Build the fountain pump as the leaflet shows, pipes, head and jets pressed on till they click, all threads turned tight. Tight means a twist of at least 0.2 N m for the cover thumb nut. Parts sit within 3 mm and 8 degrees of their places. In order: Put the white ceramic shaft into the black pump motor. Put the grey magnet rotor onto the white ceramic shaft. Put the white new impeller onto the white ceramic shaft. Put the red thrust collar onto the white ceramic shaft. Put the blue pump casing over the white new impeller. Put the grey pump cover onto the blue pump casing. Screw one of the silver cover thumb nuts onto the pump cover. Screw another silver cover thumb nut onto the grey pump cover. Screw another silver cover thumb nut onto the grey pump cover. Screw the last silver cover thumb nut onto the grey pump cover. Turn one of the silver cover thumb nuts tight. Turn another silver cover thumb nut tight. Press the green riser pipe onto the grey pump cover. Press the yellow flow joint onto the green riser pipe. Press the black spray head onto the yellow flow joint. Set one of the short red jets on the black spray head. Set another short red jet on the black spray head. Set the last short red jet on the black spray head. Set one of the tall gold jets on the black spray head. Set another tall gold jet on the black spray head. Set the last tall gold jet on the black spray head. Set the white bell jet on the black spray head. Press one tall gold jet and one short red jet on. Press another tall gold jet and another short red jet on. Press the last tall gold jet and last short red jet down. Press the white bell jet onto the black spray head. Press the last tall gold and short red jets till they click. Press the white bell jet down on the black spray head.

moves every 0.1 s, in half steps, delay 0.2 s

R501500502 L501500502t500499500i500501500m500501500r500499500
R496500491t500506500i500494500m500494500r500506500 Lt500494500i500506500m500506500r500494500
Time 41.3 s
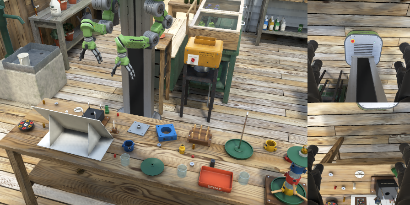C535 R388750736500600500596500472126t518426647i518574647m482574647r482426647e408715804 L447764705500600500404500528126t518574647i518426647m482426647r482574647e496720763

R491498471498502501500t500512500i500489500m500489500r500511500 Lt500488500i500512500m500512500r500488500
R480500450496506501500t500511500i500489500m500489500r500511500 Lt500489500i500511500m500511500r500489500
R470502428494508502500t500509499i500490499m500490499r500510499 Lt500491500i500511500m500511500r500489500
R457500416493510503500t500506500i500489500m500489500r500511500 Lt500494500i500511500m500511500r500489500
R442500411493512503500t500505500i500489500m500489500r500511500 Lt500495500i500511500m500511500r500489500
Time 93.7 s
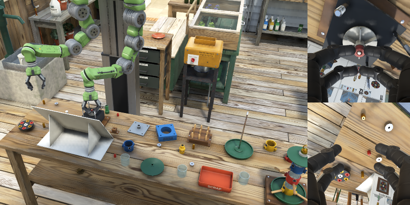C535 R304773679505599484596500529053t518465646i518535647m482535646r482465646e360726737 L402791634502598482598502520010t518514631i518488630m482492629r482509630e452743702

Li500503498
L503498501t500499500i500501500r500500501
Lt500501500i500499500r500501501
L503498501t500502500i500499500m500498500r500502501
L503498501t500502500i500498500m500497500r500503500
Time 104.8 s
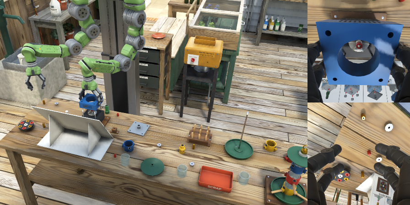C535 R304773679505599484596500529053t518465646i518535647m482535646r482465646e360726737 L402772639500600500596500472106t518561648i518439648m482439648r482561648e448735696

L502504493
L501504497e499496496
L503508501e502498499
L503510503
L503512503
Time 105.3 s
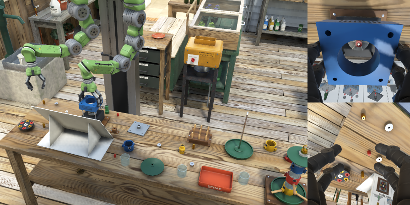C535 R304773679505599484596500529053t518465646i518535647m482535646r482465646e360726737 L402774638501600501596499472106t518561648i518439648m482439648r482560648e448734695

L501514502
L501520502
L503530501
L503540501
L503544501
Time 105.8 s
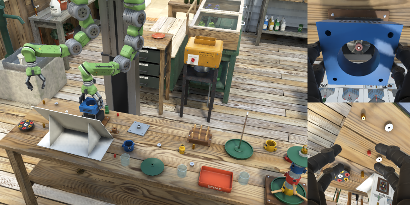C535 R304773679505599484596500529053t518465646i518535647m482535646r482465646e360726737 L402780638501600501596499472106t518561648i518439648m482439648r482560648e448737695

L503540501
L503528501
L503518501
hold
hold
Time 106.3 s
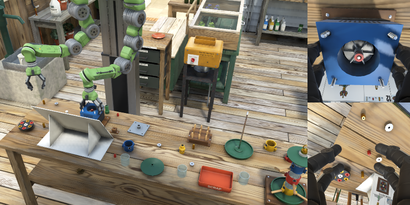C535 R304773679505599484596500529053t518465646i518535647m482535646r482465646e360726737 L402789638501600501596499472106t518561648i518439648m482439648r482560648e449740697

hold
Lt500486502i500522502m500522502r500476502
Lt501500500i500500501m500500501r500500501
Lt500501500i500499500m500499500r500501500
Lt500501500i500499500m500499500r500501500
L501498504t500502500i500499500m500499500r500501500
L501494502t500502500i500498500m500498500r500502500
L503480501
L503464501t500503500
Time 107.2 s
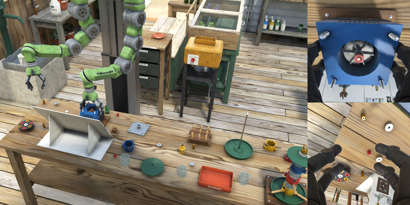C535 R304773679505599484596500529053t518465646i518535647m482535646r482465646e360726737 L402789638501600501596500472113t518565648i518435648m482435648r482564648e449740697

L503460501t500503499i500499499m500499499r500502499
L503466501i500498499m500499499r500503499
L503480501m500498499
Li500498499m500498499r500502499
hold
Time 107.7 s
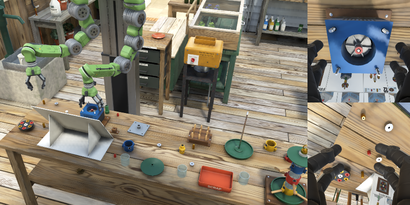C535 R304773679505599484596500529053t518465646i518535647m482535646r482465646e360726737 L402781638501600501596500472119t518568647i518433647m482433647r482567647e449738696

hold
L514480499500502500500t500496500i500502500m500502500r500498500
L530462495498504501500t500491500i500508500m500508500r500492500
L560456488494508502500t500488500i500511500m500512500r500488500
L587460481494512502500i500511500m500511500r500489500
L608474475493516503500t500495500i500511500m500511500r500489500
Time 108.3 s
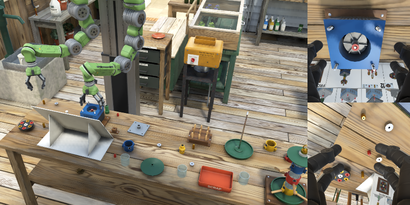C535 R304773679505599484596500529053t518465646i518535647m482535646r482465646e360726737 L409774636500600499595500469103t518559647i518440647m482440647r482560647e452736697

L622494472491518504500t500496500i500511500m500511500r500488500
L622524472491518504500t500495500i500511500m500511500r500489500
L616550472493516503500t500493500i500511500m500511500r500488500
L611564472493516503500t500492500i500512500m500512500r500488500
Re500502500 L608570475490516502500t500492500i500510500m500510500r500495500e529514525
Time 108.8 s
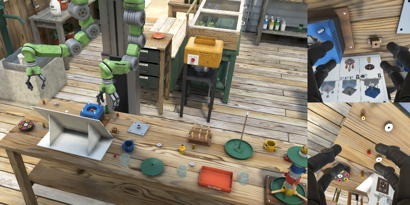C535 R304773679505599484596500529053t518465646i518535647m482535646r482465646e360726737 L436775629495600493590501456080t518551647i518455647m482455647r482545647e464740703

L606574476491516504500t500492500i500505500m500505500r500495500e525514520
L603572477491514504500t500492500i500503500m500503500e520514507
L593568479493512503500t500499499i500505499m500505499r500495499
L576558481494510502500t500489498i500519496m500519496r500481496
L555546487494508500500t500495500i500501500m500499500r500499500
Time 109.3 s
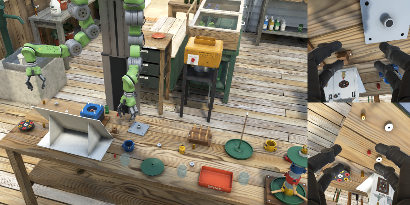C535 R304773679505599484596500529053t518465646i518535647m482535646r482465646e360727737 L467795621489599487582501442056t518538647i518466647m482467647r482534647e470743706

L534532493496506500500t500489498i500509498m500509498r500490498
L516516498t500501501i500491502m500491502r500508502
Li500493501m500493501r500507501
Lt500504501
hold
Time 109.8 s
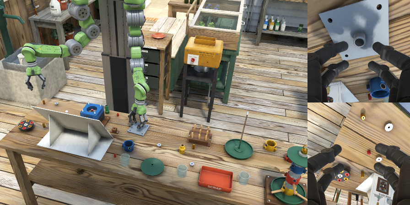C535 R304773679505599484596500529053t518465646i518535647m482535646r482465646e360727737 L475803619488598485579500438043t518531646i518472646m482472646r482528646e472744705

hold
hold
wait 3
L499514503498500501500t500494500i500505500m500506500r500495500
L499526503t500489500i500511500m500511500r500489500
L499524503t500488500i500512500m500512500r500488500
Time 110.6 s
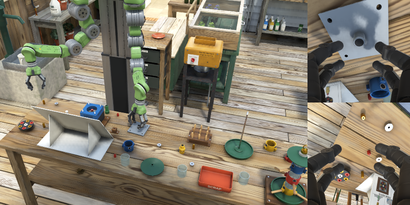C535 R304773679505599484596500529053t518465646i518535647m482535646r482465646e360727737 L475803619488598485579500439050t518533647i518467646m482467647r482533646e472744705

L501514502t500488500i500512500m500512500r500488500
L501506502t500498499i500503499m500503499r500497499
Lt500491497i500512496m500512496r500488496
Lt500484494i500522491m500522491r500478491
Lt500479492i500528488m500528488r500473488
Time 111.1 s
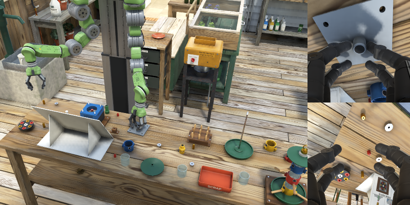C535 R304773679505599484596500529053t518465646i518535647m482535646r482465646e360727737 L475808619488598484579500439022t518519646i518481646m482481646r482519646e472745706

Li500526488m500519491r500481491
L501496502t500481492i500527487m500515493r500485493
L501478502499502503500
L500454500498506501500t500481491
L498428501500518500500
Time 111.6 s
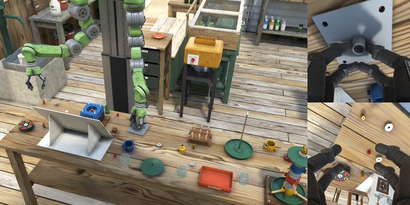C535 R304773679505599484596500529053t518465646i518535647m482535646r482465646e360727737 L475807619488598484579500438015t518515646i518484645m482495642r482506641e472745706

L495404504502530499500
L495388504500540500500
L491380504500546500500
L481382507502550499500
L465394514503554501500
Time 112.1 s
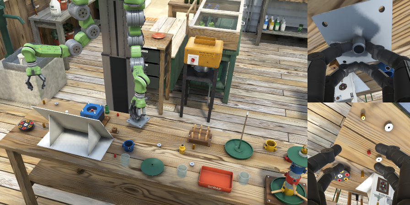C535 R304773679505599484596500529053t518465646i518535647m482535646r482465646e360727737 L473784620484598487561499421015t518515646i518484645m482495642r482505642e473739701

L433432526503554501500
Re500502500 L402472540500552500500e477472518
L387492546500550500500
L385496547501548502500
L387500546501548502500
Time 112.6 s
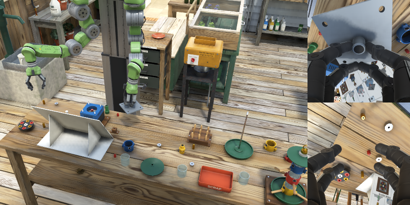C535 R304773679504599484596500529053t518465646i518535647m482535646r482465646e360727737 L456765627480598496517499401015t518515646i518484645m482495642r482505642e469730702

L387500546501548502500
L387500546501548502500
L389502545501548502500
L404512539501544502500
L421522533501538502500
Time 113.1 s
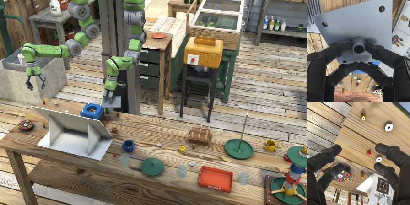C535 R304773679505599484596500529053t518465646i518535647m482535646r482465646e360727737 L422766640481598506468500405015t518515646i518484645m482495642r482505642e462730704

L447526523501526502500
L469524514501516502500
L488514507501508502500
L499502503498504501500
hold
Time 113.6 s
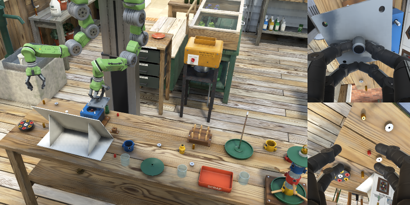C535 R304773679505599484596500529053t518465646i518535647m482535646r482465646e360727737 L408772646483598511448501415015t518515646i518484645m482495642r482505642e458731702

hold
hold
hold
L491500493
L478502487
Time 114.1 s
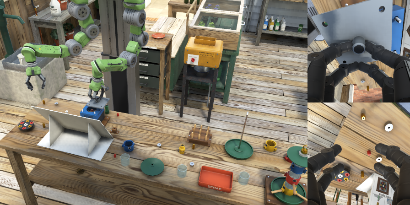C535 R304773679505599484596500529053t518465646i518535647m482535646r482465646e360727737 L408772646483598511447500415015t518515646i518484645m482495642r482505642e458731703

L465504481498498501500
L462504478
L467502483
L479502489
L492504495
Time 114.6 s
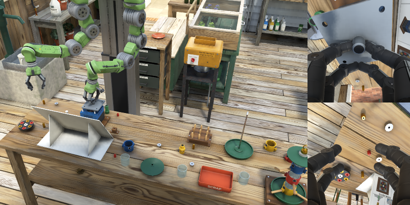C535 R304773679505599484596500529053t518465646i518535647m482535646r482465646e360727737 L399773641483598510448500415015t518515646i518484645m482495642r482505642e452731696

L500506500
L503510503499500503500
L503512501
L503516501
L503518501
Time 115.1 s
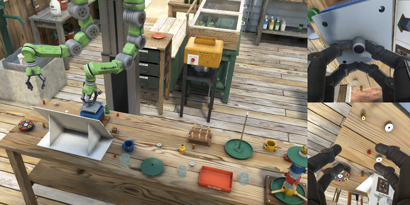C535 R304773679505599484596500529053t518465646i518535647m482535646r482465646e360727737 L398776640482598510448499415015t518515646i518484645m482495642r482505642e452732696

L503518501
L503514501
L503508501
hold
hold
